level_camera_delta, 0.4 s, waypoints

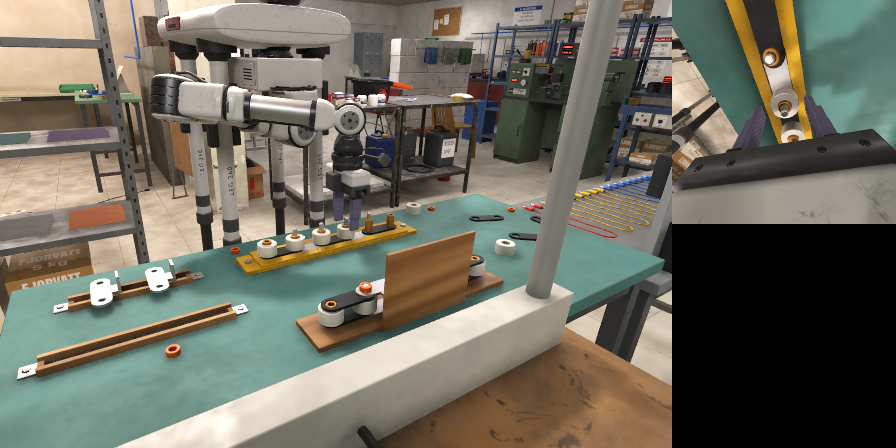R 28 340 850, 0 100 0, 51 0 -86, 55. Base. Camera 399, 1 38 92, 100 -2 0

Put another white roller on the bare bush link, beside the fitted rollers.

R537458540500500500500 B500500500
